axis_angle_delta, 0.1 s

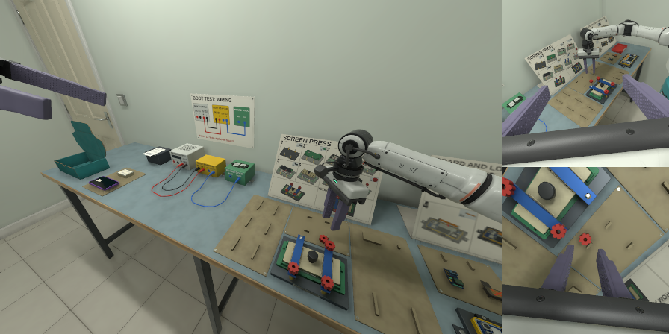R 510 -316 100, 0 0 -100, 100 0 0, 40. L 463 217 471, 12 -92 -38, -99 -14 3, 128. Base. Camera 160 -12 504, 87 -12 -48, -13 -99 0

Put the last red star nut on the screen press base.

right position: 0.0 0.0 -1.6; gripper: 4.3
left position: 0.0 0.0 0.0
base: 0.0 0.0 0.0
